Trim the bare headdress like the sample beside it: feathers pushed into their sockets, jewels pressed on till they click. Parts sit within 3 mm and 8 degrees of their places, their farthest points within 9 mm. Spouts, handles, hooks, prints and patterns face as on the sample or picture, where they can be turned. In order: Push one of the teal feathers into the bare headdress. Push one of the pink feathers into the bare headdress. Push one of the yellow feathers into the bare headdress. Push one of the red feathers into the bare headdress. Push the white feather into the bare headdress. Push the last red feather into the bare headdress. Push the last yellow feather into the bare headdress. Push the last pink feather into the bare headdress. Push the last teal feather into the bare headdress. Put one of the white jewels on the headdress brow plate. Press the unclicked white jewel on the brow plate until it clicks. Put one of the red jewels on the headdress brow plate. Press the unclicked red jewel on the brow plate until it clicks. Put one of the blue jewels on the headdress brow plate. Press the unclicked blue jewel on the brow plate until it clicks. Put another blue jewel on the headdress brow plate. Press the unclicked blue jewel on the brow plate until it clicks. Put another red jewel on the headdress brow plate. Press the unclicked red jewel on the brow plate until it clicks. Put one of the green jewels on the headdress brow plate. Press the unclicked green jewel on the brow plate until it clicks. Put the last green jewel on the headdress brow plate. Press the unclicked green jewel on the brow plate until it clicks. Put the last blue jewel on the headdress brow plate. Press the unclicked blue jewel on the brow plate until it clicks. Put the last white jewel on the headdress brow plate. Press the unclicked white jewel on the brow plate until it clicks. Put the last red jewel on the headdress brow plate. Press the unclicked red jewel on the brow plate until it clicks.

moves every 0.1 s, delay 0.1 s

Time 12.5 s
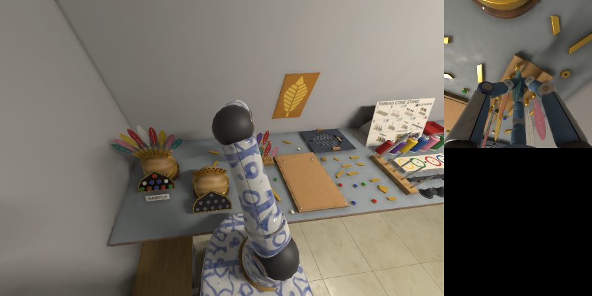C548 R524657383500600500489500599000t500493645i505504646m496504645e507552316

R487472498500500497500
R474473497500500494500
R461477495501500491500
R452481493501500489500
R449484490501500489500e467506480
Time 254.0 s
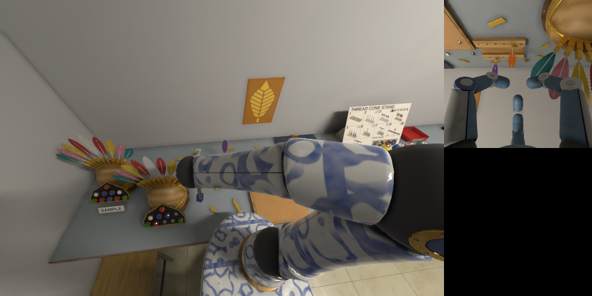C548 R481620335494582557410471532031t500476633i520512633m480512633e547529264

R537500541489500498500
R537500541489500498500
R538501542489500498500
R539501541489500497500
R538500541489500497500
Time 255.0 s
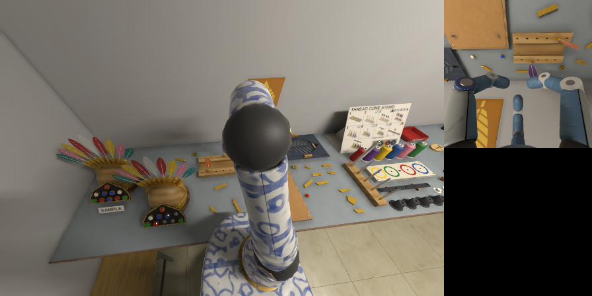C548 R523620380498599516409492540031t500476633i520512633m480512633e511537293

R526520527493500499500
R517534519495500499500e499525536
R510544511e496522526
R505550507500500500500e496519520
R504553505500500500500e497520520
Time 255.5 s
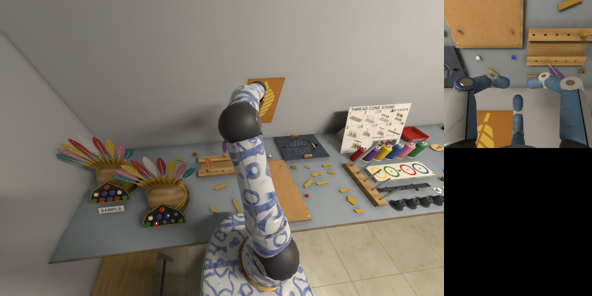C548 R535635393500600503409499541031t500476633i520512633m480512633e510552317

R504553505e498521520
R504554505499500500500e499524521
R503553505
R503550504500500499500
R503544503500500499500
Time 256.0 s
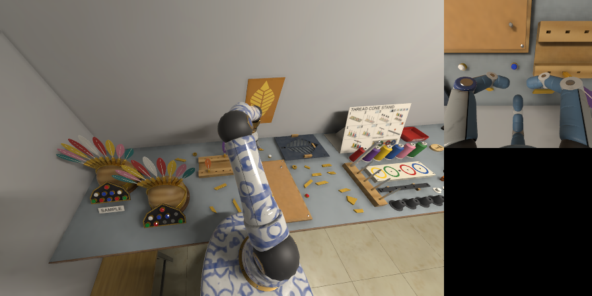C548 R537666396499600500409499541031t500476633i520512633m480512633e509565329

R502531502
R501518501
R500508500
hold
hold
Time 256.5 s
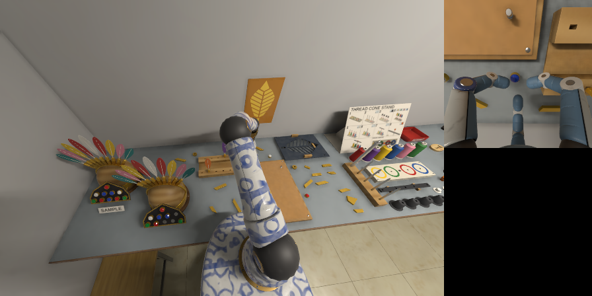C548 R538681397500600500409500541031t500476633i520512633m480512633e510573335

hold
hold
R502504501
R503510501e500509505
R504515501e500511506
R504518500
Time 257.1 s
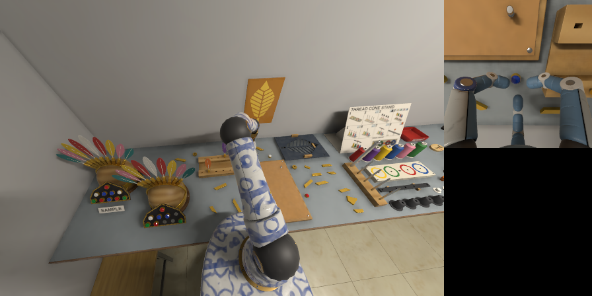C548 R539683397500600500409500541031t500476633i520512633m480512633e510575336

R503517500
R501513500
R500507500
R500503500
R500502500
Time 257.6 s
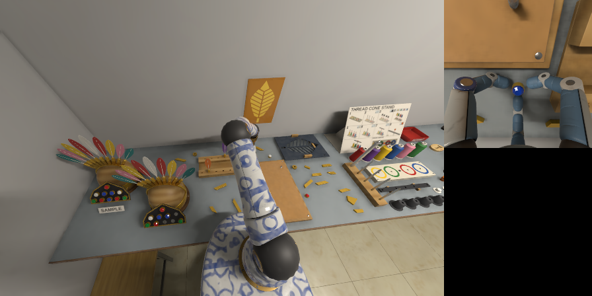C548 R540690397500600500409500541031t500476633i520512632m480512632e511579338

hold
R500502500i501500501
hold
Rt500503501i499499501m502499501
R500501500t500505500i496498500m504498500
hold
R500501500t500504500i496498500m504497500
Ri497498500m504498500
Rt500503501i497498501m504498501
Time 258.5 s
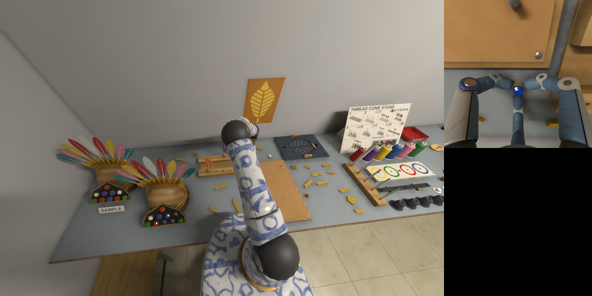C548 R540691398500600500409500541022t500481632i517510632m483510632e511579338

Rt500503500i497498500m504498500
Rt500500499i499499499m501499499
Rt500502498i496497497m504497497
Rt500504496i492496494m508496494
Rt500505497i492496495e508496501
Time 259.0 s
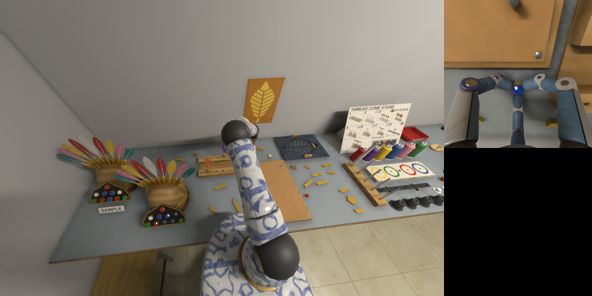C548 R540691398500600500409500541017t500483632i515508632m486508632e511579338

Rm507496495e516492501
Rm507496496e519491500
R500499500e517492500
R500497500e511494500
R500493499e506493498
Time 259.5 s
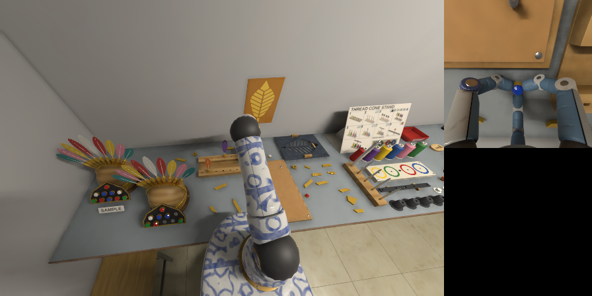C548 R540690398500600500409500541016t500483631i514508631m487507631e519576338

R499486498e501490495
R495479493
R488474485501500500500
R482471477502500501500
R477471470502500501500
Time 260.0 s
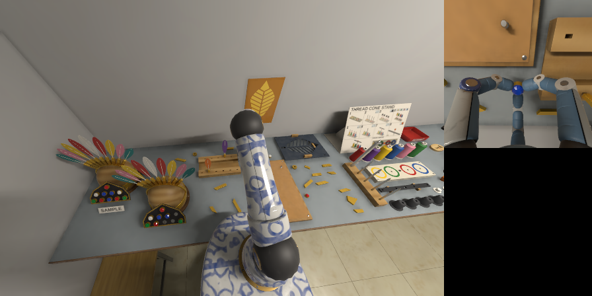C548 R536680393500600502409499541016t500483631i514508631m487507631e518567333

R473472465502500500500
R471472464502500500500
R471472464502500500500
R472472464502500501500
R472472464502500501500e495474456
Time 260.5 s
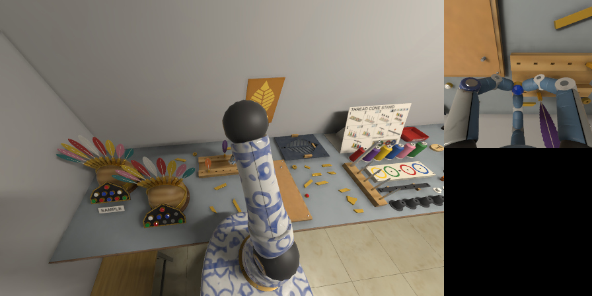C548 R521664374500600508409496540016t500483631i514508631m487507631e512547313

R472472464502500500500
R471472464502500500500
R471471465502500500500
R472472465502500501500
R471472464502500501500
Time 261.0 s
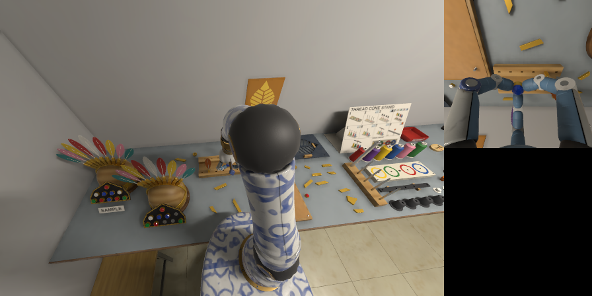C548 R506649354499599513409493540016t500483631i514508631m487507631e514534287

R472472464502500500500t500505497i494496497
R472471464502500500500
R472471464502501500500
R471471465503501500500
R470474465503500501500
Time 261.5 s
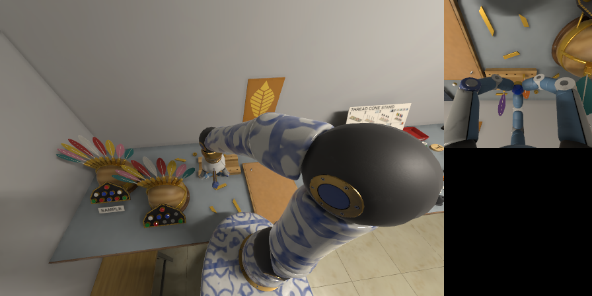C548 R490633334498598519409491540016t500484631i514508631m487507631e533529270

R471482466504500501500
R471493468506500501500
R469509470509500501500
R468523473511500501500
R468531474513500502500
